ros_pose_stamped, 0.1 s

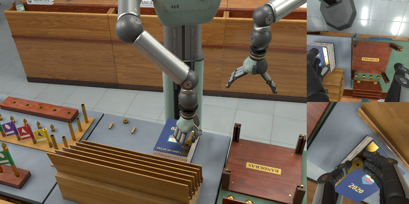R 522 -42 114, 1 0 -100, 44 -90 0, 26, tips 0 -23 145, 23 20 147, 0 21 147, -23 20 147. L 427 225 303, -2 -4 -100, 38 92 -4, 126, tips 0 93 134, 23 -90 136, 0 -91 136, -23 -91 136. Base. Camera 1560 -166 1165, -78 -1 -62, 4 100 -6
right_pose: {position: {x: 0.5222, y: -0.0419, z: 0.1144}, orientation: {x: 0.974, y: 0.226, z: 0.002, w: 0.001}}
right_gripper: {position: 0.0263}
right_thumb: {thumb_x: 0.0000, thumb_y: -0.0232, thumb_z: 0.1450}
right_index: {index_x: 0.0230, index_y: 0.0203, index_z: 0.1469}
right_middle: {middle_x: 0.0000, middle_y: 0.0208, middle_z: 0.1468}
right_ring: {ring_x: -0.0230, ring_y: 0.0201, ring_z: 0.1469}
left_pose: {position: {x: 0.4274, y: 0.2250, z: 0.3027}, orientation: {x: -0.194, y: -0.981, z: 0.020, w: 0.007}}
left_gripper: {position: 0.1261}
left_thumb: {thumb_x: 0.0000, thumb_y: 0.0926, thumb_z: 0.1342}
left_index: {index_x: 0.0230, index_y: -0.0904, index_z: 0.1359}
left_middle: {middle_x: 0.0000, middle_y: -0.0907, middle_z: 0.1358}
left_ring: {ring_x: -0.0230, ring_y: -0.0906, ring_z: 0.1355}
base: {forward: 0.0000, left: 0.0000, turn_left: 0.000}

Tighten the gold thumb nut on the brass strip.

right_pose: {position: {x: 0.5215, y: -0.0424, z: 0.1146}, orientation: {x: 0.900, y: 0.436, z: 0.002, w: 0.001}}
right_gripper: {position: 0.0075}
right_thumb: {thumb_x: 0.0000, thumb_y: -0.0182, thumb_z: 0.1450}
right_index: {index_x: 0.0230, index_y: 0.0153, index_z: 0.1469}
right_middle: {middle_x: 0.0000, middle_y: 0.0158, middle_z: 0.1468}
right_ring: {ring_x: -0.0230, ring_y: 0.0151, ring_z: 0.1469}
left_pose: {position: {x: 0.4272, y: 0.2249, z: 0.3027}, orientation: {x: -0.194, y: -0.981, z: 0.019, w: 0.007}}
left_thumb: {thumb_x: 0.0000, thumb_y: 0.0927, thumb_z: 0.1343}
left_index: {index_x: 0.0230, index_y: -0.0903, index_z: 0.1359}
left_middle: {middle_x: 0.0000, middle_y: -0.0902, middle_z: 0.1364}
left_ring: {ring_x: -0.0230, ring_y: -0.0905, ring_z: 0.1356}
base: {forward: 0.0000, left: 0.0001, turn_left: 0.000}
